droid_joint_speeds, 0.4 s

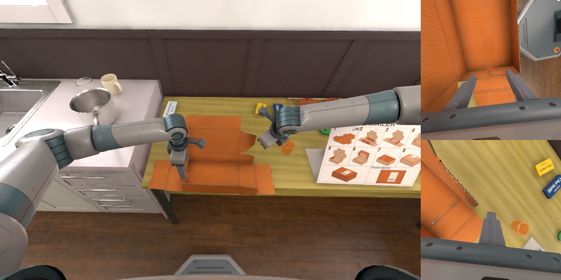R joints 87 43 -119 113 51 -58 50, 607 -234 944, 36 1 -93, 55 -81 20, 0. L joints 59 30 -86 104 61 -85 -19, 527 111 884, 2 0 -100, -100 5 -2, 77. Torso joints 866. Base. Head 0 52. Camera 125 -1 1585, 62 0 -79, 0 -100 0

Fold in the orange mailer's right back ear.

[-0.59, -0.05, 0.31, -0.10, -0.72, -0.16, 1.23, 1.00, -0.01, 0.00, 0.00, -0.01, -0.01, 0.01, 0.00, 0.38, 0.004, 0.000, 0.000, 0.000, 0.00, 0.00]
